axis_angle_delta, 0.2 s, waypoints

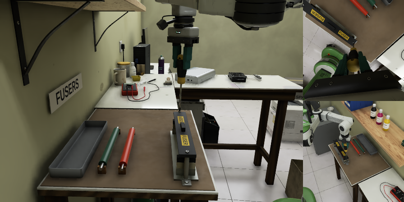R 656 17 253, 0 0 -100, 77 -64 0, 31. Base. Camera 698 876 398, 7 -95 -31, -100 -7 0

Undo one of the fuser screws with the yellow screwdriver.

position: -0.1 0.0 -0.2; rotation: 0.00 0.00 1.00 29.8; gripper: 2.2
base: 0.0 0.0 0.0
